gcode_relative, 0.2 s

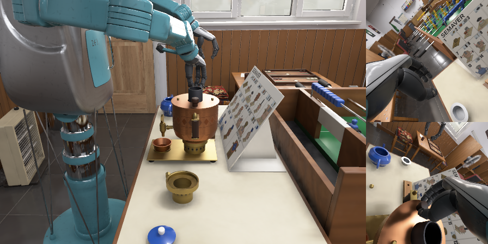R 474 -18 236, -1 -1 -100, 59 81 -1, 17, tips 15 30 124, 24 63 125, 6 62 125. L 534 336 284, 8 0 -100, -100 1 -8, 28, tips 16 -25 124, 24 -68 125, 6 -68 126. Base. Camera 471 -1015 529, -4 92 -40, 100 4 -1

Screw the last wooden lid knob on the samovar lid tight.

T1 G91 G1 X0.6 Y-0.3 Z0.8 A-0.2 B-0.1 C-19.6 S1.9
T1 M100 (index) 0.8 1.4 0.1
T1 M100 (middle) 0.1 1.1 0.4
T2 G91 G1 X0.0 Y0.0 Z0.0 A0.0 B0.0 C0.0 S27.4
